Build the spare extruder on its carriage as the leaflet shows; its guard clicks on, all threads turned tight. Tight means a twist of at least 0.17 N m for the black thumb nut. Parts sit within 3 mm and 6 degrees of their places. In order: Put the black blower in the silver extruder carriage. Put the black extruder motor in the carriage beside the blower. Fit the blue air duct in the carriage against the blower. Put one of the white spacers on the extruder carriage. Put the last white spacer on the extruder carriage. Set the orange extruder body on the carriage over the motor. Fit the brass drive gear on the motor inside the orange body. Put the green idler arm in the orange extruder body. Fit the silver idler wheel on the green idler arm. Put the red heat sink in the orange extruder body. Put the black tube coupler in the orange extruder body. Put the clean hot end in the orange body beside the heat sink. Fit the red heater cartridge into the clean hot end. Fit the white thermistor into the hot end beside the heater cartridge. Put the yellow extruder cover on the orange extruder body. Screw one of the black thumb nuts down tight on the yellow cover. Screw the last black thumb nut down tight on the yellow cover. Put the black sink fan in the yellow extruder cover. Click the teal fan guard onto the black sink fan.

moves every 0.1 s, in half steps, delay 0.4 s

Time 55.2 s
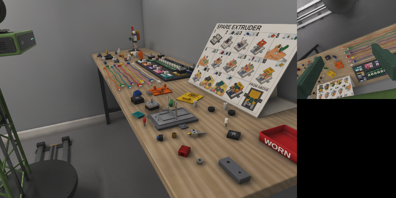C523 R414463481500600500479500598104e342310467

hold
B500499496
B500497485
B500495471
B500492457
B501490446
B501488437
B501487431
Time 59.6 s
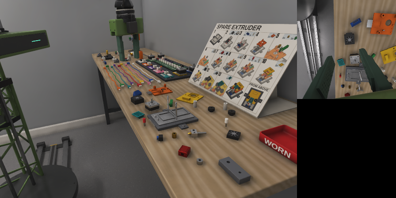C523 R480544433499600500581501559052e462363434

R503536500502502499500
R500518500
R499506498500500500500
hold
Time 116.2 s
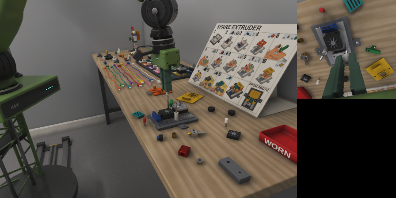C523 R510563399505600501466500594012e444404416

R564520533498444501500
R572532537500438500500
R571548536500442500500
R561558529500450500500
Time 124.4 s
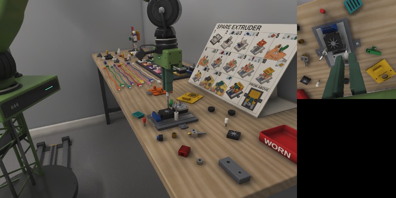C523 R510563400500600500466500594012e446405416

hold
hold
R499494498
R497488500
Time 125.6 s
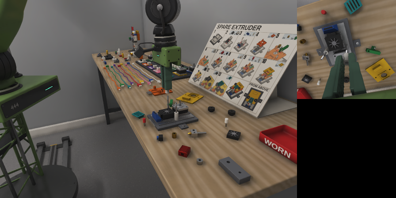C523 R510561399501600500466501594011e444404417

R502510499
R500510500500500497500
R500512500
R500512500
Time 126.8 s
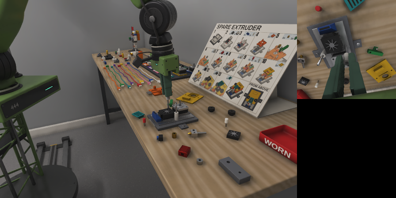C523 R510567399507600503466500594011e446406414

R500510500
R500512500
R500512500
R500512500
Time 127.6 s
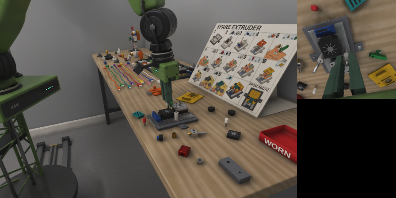C523 R510572399507600503466500594011e449409413

R500510500
R500510500
R500512500
R500512500
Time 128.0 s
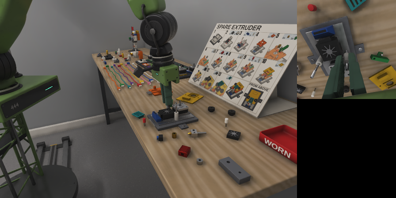C523 R510575399507600503466500594011e451411413

R500510500
hold
R500500500
hold
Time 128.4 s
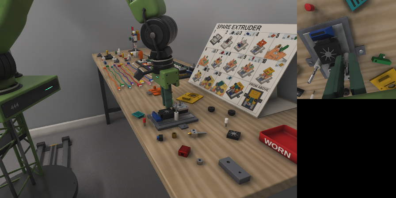C523 R510577399507600503466500594011e453412412

hold
hold
hold
hold
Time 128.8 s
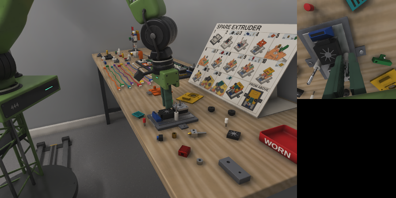C523 R510577399507600502466500594011e453412412

R500496500
R500490500
R500482500
R500476500
R500472500
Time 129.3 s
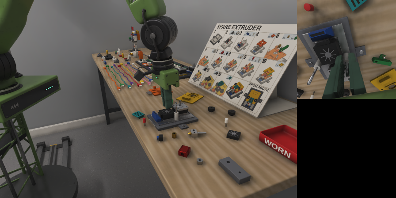C523 R510577399507600503466500594011e453412412

R500472500
R500474500
R501474502
R501472502
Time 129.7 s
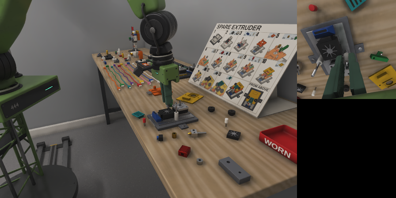C523 R510573399507600503466500594011e450410413

R500474500
R500478500
R500482500
R500490500
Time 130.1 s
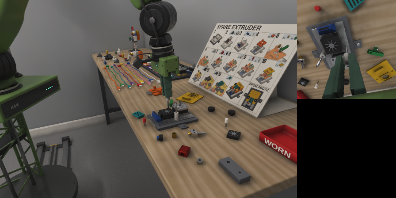C523 R510567400507600503466500594011e446406414

hold
hold
hold
R509490505500494500500
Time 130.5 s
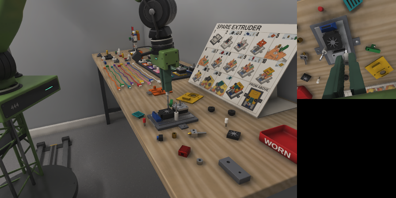C523 R510562400507600503466500594011e443404415

R523484513500486500500
R548494526502472499500
R572516537502458499500
R585542543500452497500
R583558544500452497500
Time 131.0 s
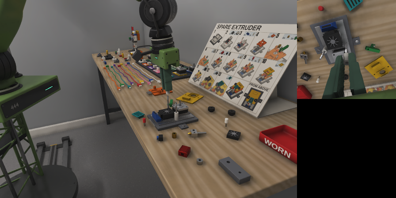C523 R511561400507600503465500594011e443403415

R567566534500462497500
R543566522502474499500
R521552511502486499500
R508538504
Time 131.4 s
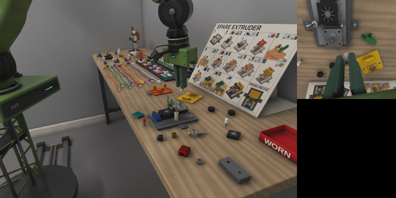C523 R525564407507600505440500580011e451410419

R500518500499498498500
R500504500
hold
hold
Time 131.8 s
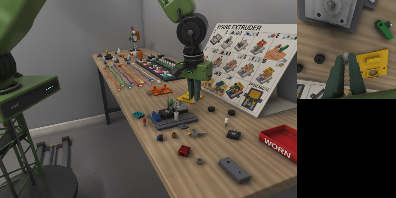C523 R536578413506600508424500565011e464422421

hold
R500504500
R500508500
R500508500
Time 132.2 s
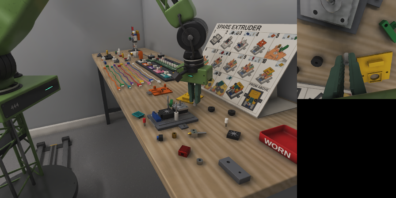C523 R536580413507600507423501564011e465423421

R500508500
hold
R500500500
hold
hold
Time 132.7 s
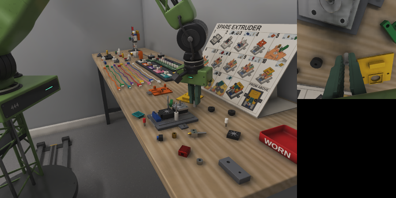C523 R536581413507600507423501564011e466424421

hold
hold
hold
R500500500500500500516
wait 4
R500490500
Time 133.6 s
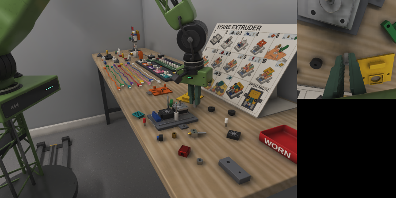C523 R536582413507600507423501564011e466424421

R500476500
R500468500498506501500
R499468498497514502500
R499480498495522507500
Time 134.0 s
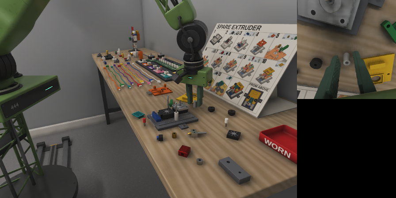C523 R536582413507600507423501564027e466424421

R499494498493526508500
R501506502493526508500
R498510501495522507500
R500510500498514504500
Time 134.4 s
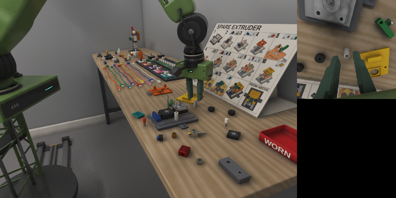C523 R536576413506600506427501568027e463421422

R499506498
hold
R500500500
hold
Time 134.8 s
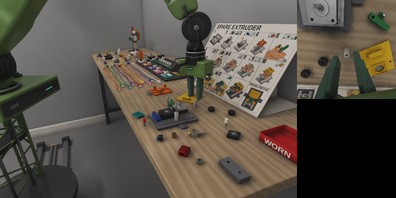C523 R536576413501600501441500581027e464422424

R500506500498500501500
R500514500
R501520502
R500518500
R500512500
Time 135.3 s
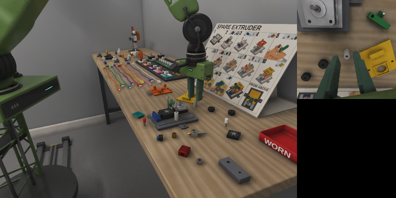C523 R536577413500600501443500582027e465422424

hold
hold
R500500500500500500482
hold
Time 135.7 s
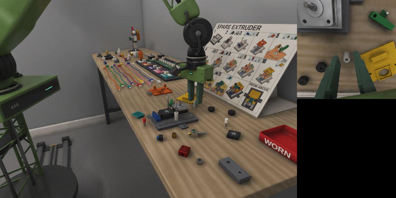C523 R536580413500600500443500582027e467425424

hold
hold
hold
hold
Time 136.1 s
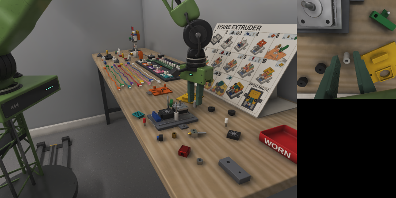C523 R536581413500600500443500582026e467425424

R496480498500502500500
R489456496500504500500
R469434483500508500500
R448426472500514500500
R430428463500520500500
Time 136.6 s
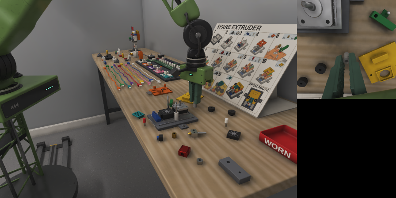C523 R536581413500600500443500582012e467425424

R421440460500524500500
R425464460498522501500
R436484467500518503500
R457508478501514502500
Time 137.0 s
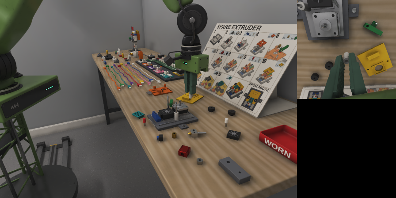C523 R529568409500600500448500586012e457415422

R479518489
R493514495498502501500
hold
R498498501500500500500
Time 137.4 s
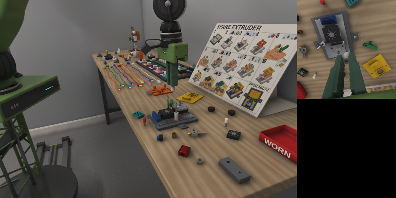C523 R513559401500600500463500593012e445404418

hold
R500500500
hold
R502502499
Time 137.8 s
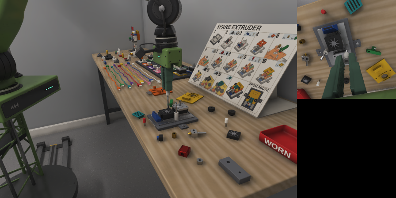C523 R510562399500600499466501594012e445405416

R502504499
R500508500
R500510500
R500512500
R500512500
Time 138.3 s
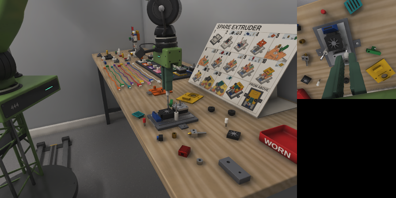C523 R510562399500600500466500594012e445405416

R500512500
R500512500
R500512500
R500510500
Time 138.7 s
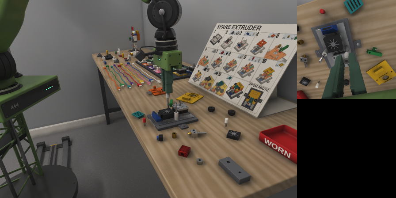C523 R510564399500600500466500594012e446406416

R500510500
R500510500
R502512499
R502512499
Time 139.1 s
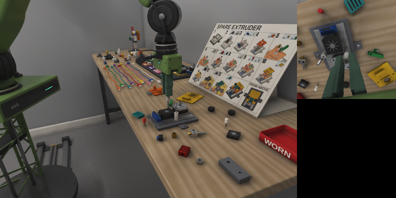C523 R510567399500600500466500594012e448407416

R500512500
R500510500
R500510500
R500512500
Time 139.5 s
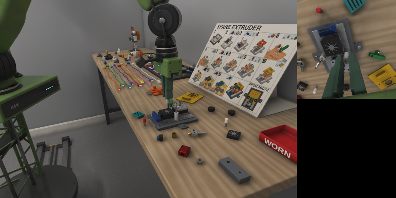C523 R510569399500600500466500594012e449409415

R500512500
R500512500
R500510500
R500512500
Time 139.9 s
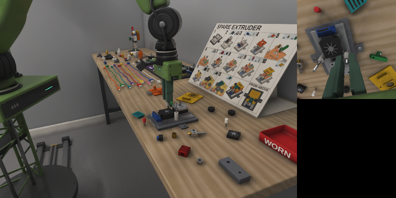C523 R510572399500600500466500594011e451410415

R500512500
R500510500
R500510500
R500512500
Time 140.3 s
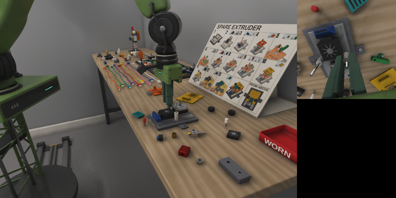C523 R510574399500600500466500594011e452412414

R500512500
hold
hold
R500502500500500500506
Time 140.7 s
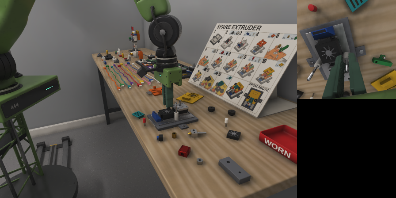C523 R510577399500600500466500594011e454413414

hold
hold
R499506498
R499500498
R499486498
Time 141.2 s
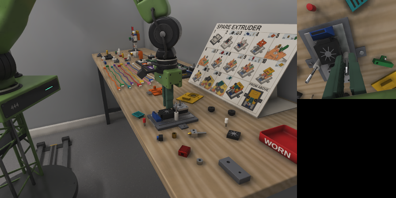C523 R510577399500600499466500594012e455414414

R500468500
R500450500
R501446502
R499450506
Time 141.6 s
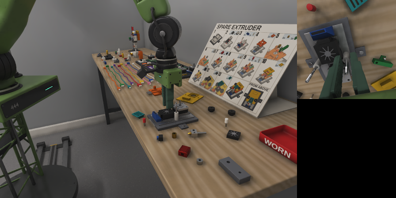C523 R510577399500600499466501594017e454414414

R499460521500500500540
R494474551500500500540
R494488581500500500540
R492498603500500500540
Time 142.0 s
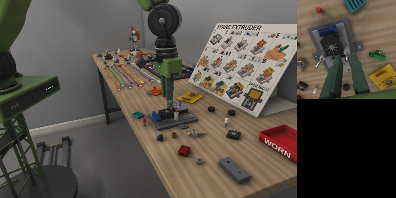C523 R510568399500600499466500594017e449408415

R490508614500500500540
R490514617500500500533
R490520617
R489526613
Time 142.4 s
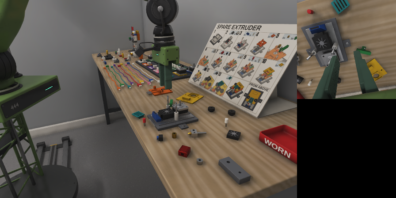C523 R509562410500600499466501594037e445403423

R490532604
R491536586
R495534565
R498530540
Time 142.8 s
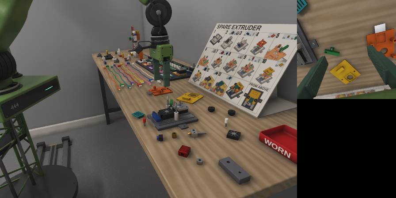C523 R507564436500600499466501594084e446403439

R499524518
R499514506
hold
hold
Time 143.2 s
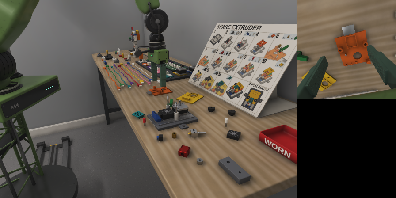C523 R505572455500600499466501594084e450407452

hold
R500508500
R500518500503500500500
R500524500
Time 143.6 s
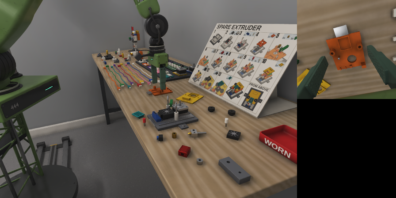C523 R505575457500600499466501594084e453409454

R500524500
R500522500
R500516500
R500508500
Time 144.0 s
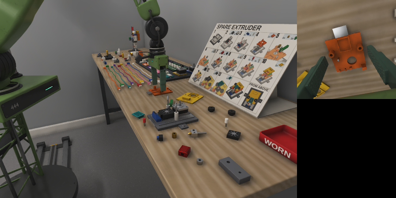C523 R505578457500600500466500594084e454410453

hold
hold
R500500500500500500487
hold
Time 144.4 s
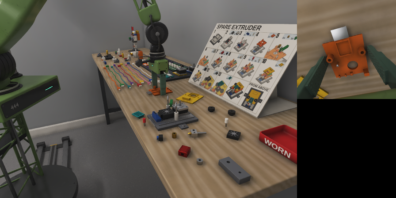C523 R505582457500600501466499594084e457413453

hold
hold
hold
hold
hold
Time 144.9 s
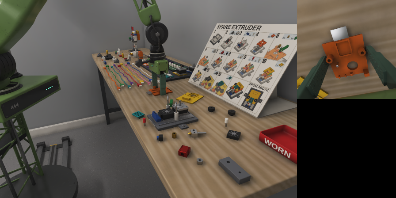C523 R505582457500600501466499594076e457413453

hold
R501482489
R505462473
R508448443
R513446413
R516446394
R518450387
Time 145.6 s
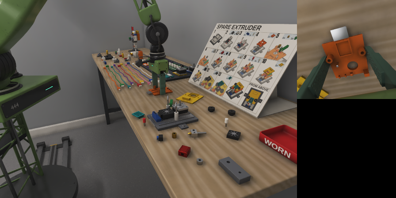C523 R505581457500600500466500594075e457412453

R519458381
R520462380
R517468380
R517478382
